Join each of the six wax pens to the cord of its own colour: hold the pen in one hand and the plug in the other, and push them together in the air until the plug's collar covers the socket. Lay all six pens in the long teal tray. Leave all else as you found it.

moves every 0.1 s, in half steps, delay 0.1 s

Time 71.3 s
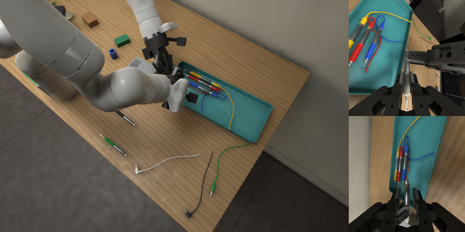C566 R500638333538578550470561427026e430507304 L491642343533566432472439426011e436540452

R463498408492512526500
R456510405493518532500
R457514417493520534500
R456518422496520538500 L494500499500494500500
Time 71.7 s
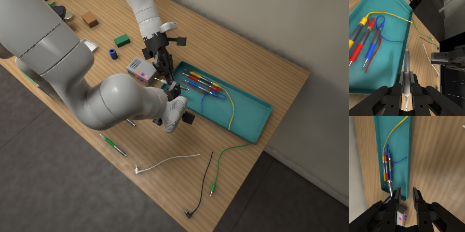C566 R493636316528586543454551427026e431505308 L491642343533566433472439426011e436540452

R458520419499522541500 L485502499500482500500
R458520423501524541500e543534482 L479502497500474500500
R463518434504522536500 L483498498502472500500
R469516441505520532500 L487496499502470498500
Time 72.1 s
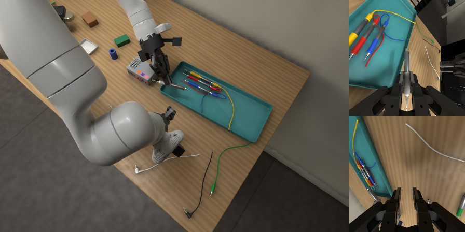C566 R483640297507592538427531439026e440512305 L487643343541566437483438423011e422536441

R469516445506520529500 L487496499502470498500
R469516443508522529500e547554473 L485498497502472498500
R466518440510522528500e563568480 L487494497500474498500
R469516441512520526500e572582484 L487498497500474500500
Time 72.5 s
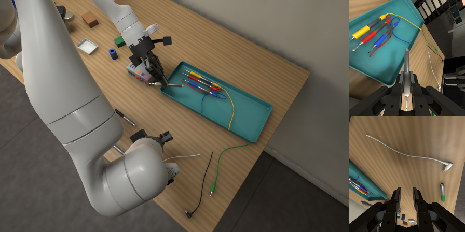C566 R477643286495590543415519452026e447520301 L485642342552566446497438421011e404537429

R468516439511520524500e564590476 L487498495502476498500
R465518436513520522500e553600462 L485498495502480498500
R466518438513518520500e541602456 L487496497500486498500
R470516449509514514500e523584458
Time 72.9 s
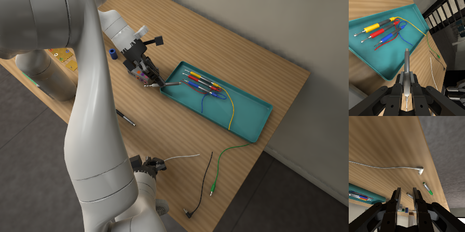C566 R470646272487585552406505467026e460538295 L482642342560566455510438422011e382545417

R481512467506508507500e512556471
R488508484503504503500
hold
hold
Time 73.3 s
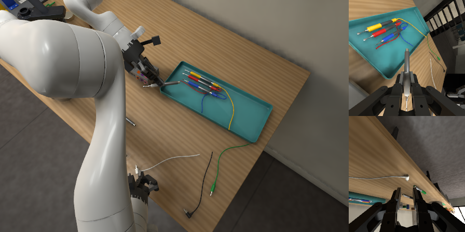C566 R465648264485581557403500474026e464551289 L481642342562566457512438422011e378547416

hold
R497512515 L500500500
R492524528500498500500
R493534532
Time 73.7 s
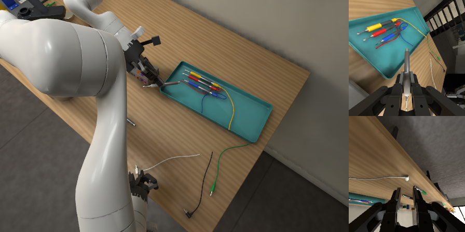C566 R464650266485581557403500474026e464551290 L481642342562566457512438422011e378547416

R492536526500498500500
R496534517
R499528506
R500514500
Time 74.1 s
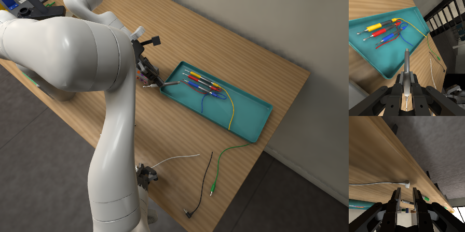C566 R463657271484581557404500473026e467552293 L481642342562566457512438422011e378547416

hold
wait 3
R500500498500500500474
hold
hold
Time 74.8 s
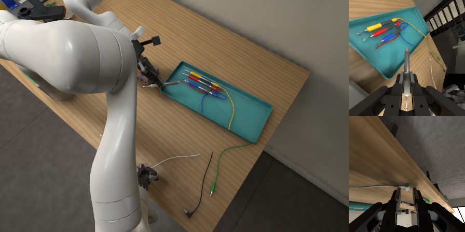C566 R463659271484581557404500473026e467553292 L481642342562566457512438422011e378547416

hold
hold
hold
R503482503500498500500
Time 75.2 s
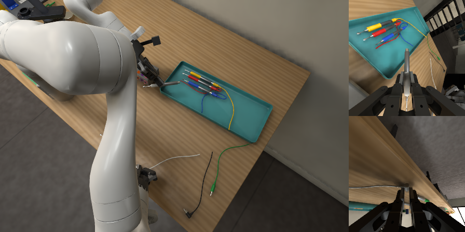C566 R463659271484581557404500473010e467554292 L481642342562566457512438422011e378547416

R506450509500492500500
R521436528500482500500
R540450561500468500500
R556472586500454502500
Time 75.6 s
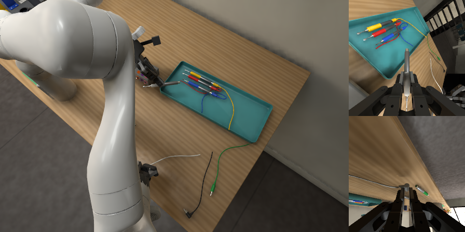C566 R465650273481581555406501467010e467548297 L481642342562566457512438422011e378547416

R562482593500448502500
R559490591500444502500
R559492589500442500500
R558492587500442500500
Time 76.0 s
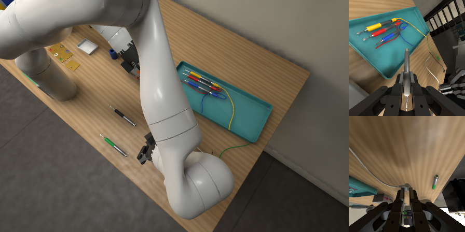C566 R478645293461581544425500434010e475544318 L481642342562566457512438422011e378547415

R556490586500442500500
R554492586500442502500
R556494588500442500500
R557494592500444500500
